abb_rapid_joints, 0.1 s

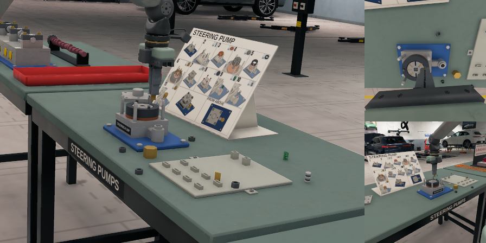R joints 3 28 4 95 -2 57 -2, 576 2 129, 0 0 -100, 6 -100 0, 1. Torso joints 516. Base. Camera -196 -1389 460, 51 82 -25, 86 -51 7
MoveAbsJ [2.9,28.1,4.2,94.7,-2.3,57.1,-1.7], vmax, fine, tool0;
g_MoveTo 1.4;
Set_torso [515.8];
Set_base [0.0,0.0,0.0];

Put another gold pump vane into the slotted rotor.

MoveAbsJ [-0.3,29.9,3.6,93.5,-2.2,56.5,5.1], vmax, fine, tool0;
g_MoveTo 0.4;
